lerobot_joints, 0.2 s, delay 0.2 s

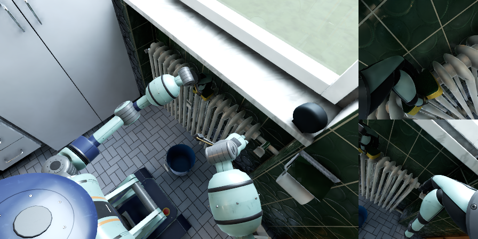R joints 127 36 -99 97 -92 81 -119, 570 -132 853, 0 0 -100, 100 0 0, 96, tips 15 -12 123, 21 106 124, 4 106 125, -13 107 122. L joints 81 15 -42 55 34 -80 22, 778 179 732, 10 0 -99, -99 1 -10, 45, tips 16 -13 125, 21 -73 126, 4 -72 126, -13 -68 122. Torso joints 21. Camera 269 -204 1554, 31 36 -88, 75 -66 0
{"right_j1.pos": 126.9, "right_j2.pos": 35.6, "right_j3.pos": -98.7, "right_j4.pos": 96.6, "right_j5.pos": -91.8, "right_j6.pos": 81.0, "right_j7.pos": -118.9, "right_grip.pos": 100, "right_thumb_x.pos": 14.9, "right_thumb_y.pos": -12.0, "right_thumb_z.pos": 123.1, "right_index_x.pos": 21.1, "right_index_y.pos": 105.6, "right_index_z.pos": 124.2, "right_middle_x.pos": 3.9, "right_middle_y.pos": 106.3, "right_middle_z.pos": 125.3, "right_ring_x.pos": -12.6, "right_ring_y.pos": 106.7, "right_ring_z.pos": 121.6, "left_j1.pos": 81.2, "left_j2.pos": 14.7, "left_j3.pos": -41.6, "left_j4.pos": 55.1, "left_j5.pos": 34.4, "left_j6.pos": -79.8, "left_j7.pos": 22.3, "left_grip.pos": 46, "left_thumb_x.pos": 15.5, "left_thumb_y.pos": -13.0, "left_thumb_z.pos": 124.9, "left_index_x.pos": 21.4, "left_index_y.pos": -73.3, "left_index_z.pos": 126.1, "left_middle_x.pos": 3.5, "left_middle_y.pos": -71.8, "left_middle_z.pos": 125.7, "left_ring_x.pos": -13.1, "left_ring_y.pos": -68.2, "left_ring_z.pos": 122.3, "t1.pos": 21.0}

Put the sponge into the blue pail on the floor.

{"right_j1.pos": 126.9, "right_j2.pos": 35.6, "right_j3.pos": -98.7, "right_j4.pos": 96.6, "right_j5.pos": -91.8, "right_j6.pos": 81.0, "right_j7.pos": -118.9, "right_grip.pos": 100, "right_thumb_x.pos": 14.9, "right_thumb_y.pos": -12.0, "right_thumb_z.pos": 123.1, "right_index_x.pos": 21.1, "right_index_y.pos": 105.6, "right_index_z.pos": 124.2, "right_middle_x.pos": 3.9, "right_middle_y.pos": 106.3, "right_middle_z.pos": 125.3, "right_ring_x.pos": -12.6, "right_ring_y.pos": 106.7, "right_ring_z.pos": 121.6, "left_j1.pos": 85.5, "left_j2.pos": 10.2, "left_j3.pos": -41.6, "left_j4.pos": 41.4, "left_j5.pos": 34.5, "left_j6.pos": -73.8, "left_j7.pos": 17.6, "left_grip.pos": 31, "left_thumb_x.pos": 15.1, "left_thumb_y.pos": -21.0, "left_thumb_z.pos": 123.7, "left_index_x.pos": 21.4, "left_index_y.pos": -70.4, "left_index_z.pos": 125.7, "left_middle_x.pos": 3.6, "left_middle_y.pos": -70.2, "left_middle_z.pos": 125.4, "left_ring_x.pos": -12.9, "left_ring_y.pos": -65.6, "left_ring_z.pos": 121.8, "t1.pos": 21.0}
